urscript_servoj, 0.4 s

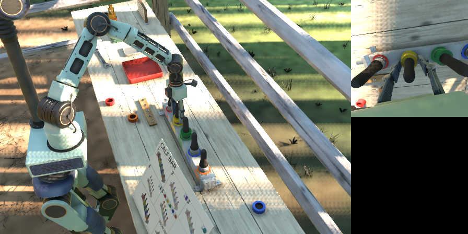R joints -49 46 -43 99 39 51 153, 515 156 101, 0 0 -100, 27 -96 0, 58. Torso joints 396. Base. Camera 309 -1188 1268, 11 75 -65, 98 -19 -5
servoj([-0.8532, 0.8050, -0.7517, 1.7343, 0.6850, 0.8898, 2.6677])
rq_move(148)
set_torso([0.396])
set_base([0.000, 0.000, 0.0000])

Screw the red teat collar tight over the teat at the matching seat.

servoj([-0.8985, 0.7092, -0.8217, 1.7066, 0.6007, 1.0005, 2.7159])
rq_move(133)
set_base([0.000, 0.000, 0.0001])
